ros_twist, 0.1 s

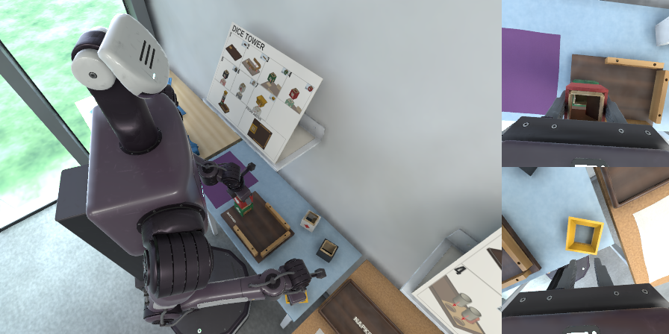R 327 -246 113, 0 0 -100, 0 -100 0, 32. L 286 148 125, 22 7 -97, 35 -94 1, 59. Base. Camera 153 -397 1089, 17 57 -80, 95 -30 -1

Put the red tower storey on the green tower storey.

right_twist: {linear: {x: 0.000, y: 0.000, z: 0.000}, angular: {x: 0.00, y: 0.00, z: 0.00}}
right_gripper: {position: 0.032}
left_twist: {linear: {x: 0.003, y: -0.003, z: -0.030}, angular: {x: 0.04, y: -0.01, z: 0.01}}
left_gripper: {position: 0.046}
cmd_vel: {linear: {x: 0.000, y: 0.000}, angular: {z: 0.00}}
